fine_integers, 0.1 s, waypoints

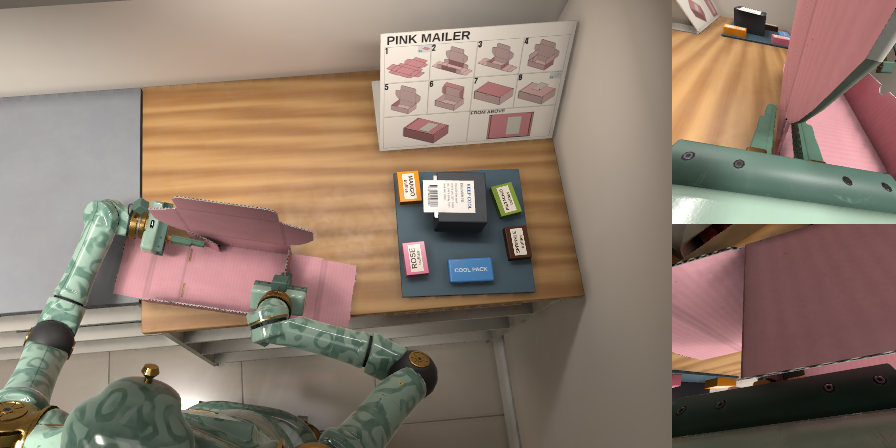R 455 -113 878, 62 0 -78, 1 100 0, 2. L 519 89 896, -1 -98 -21, -100 1 -1, 20. Base. Camera 132 -261 2306, 31 4 -95, 14 -99 1
45504,-11311,87823,113,24683,-20,230,51943,8852,89626,13503,-13799,10972,2022,0,0,0

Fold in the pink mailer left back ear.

45612,-11296,87523,120,24474,-77,0,51976,8959,89582,13613,-13901,10850,2015,-30,6,0
